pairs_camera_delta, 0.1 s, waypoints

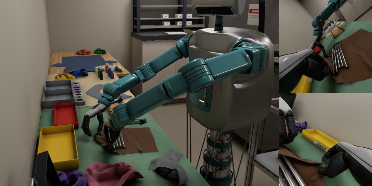R -208 183 1252, 4 100 -6, -88 1 -48, 22, tips 15 28 124, 21 65 125, 4 65 125. L -114 197 1134, -10 88 47, 51 45 -74, 0, tips 16 -44 122, 21 -53 124, 4 -53 124. Base. Camera 589, 0 -95 -31

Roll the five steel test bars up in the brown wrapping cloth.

R: position x=+0 y=-4 z=-1 rotation rx=+0.0 ry=+0.1 rz=+0.1 grip=+3 thumb thumb_x=+0 thumb_y=-2 thumb_z=+0 index index_x=+0 index_y=+2 index_z=+0 middle middle_x=+0 middle_y=+1 middle_z=+1 | L: position x=-1 y=+0 z=+1 grip=+1 thumb thumb_x=+1 thumb_y=-4 thumb_z=-2 index index_x=+0 index_y=+5 index_z=-2 middle middle_x=+0 middle_y=+1 middle_z=+0 | base forward=+0 left=+0 turn_left=+0.0
